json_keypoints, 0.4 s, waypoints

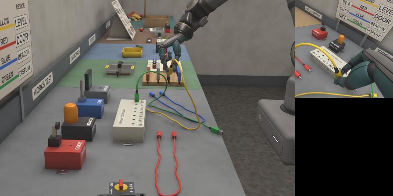R 436 -150 1028, -9 41 -91, 98 21 -1, 1, tips 14 30 105, 13 50 106, 6 38 53. Base. Camera 474 1023 1290, 3 -96 -29, -100 -3 1
{"arm": {"points": [447.1, -199.2, 1136.4, 425.6, -152.1, 1027.6, 446.5, -147.7, 1027.5], "thumb": [13.7, 29.8, 105.0], "index": [13.1, 49.6, 105.9], "middle": [5.5, 38.0, 52.6]}, "base": [0.0, 0.0, 0.000]}

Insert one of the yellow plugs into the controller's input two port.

{"arm": {"points": [519.0, -136.8, 1098.1, 501.9, -47.9, 1018.8, 521.8, -46.3, 1018.7], "thumb": [17.1, 57.1, 92.0], "index": [18.4, 23.6, 93.0]}}
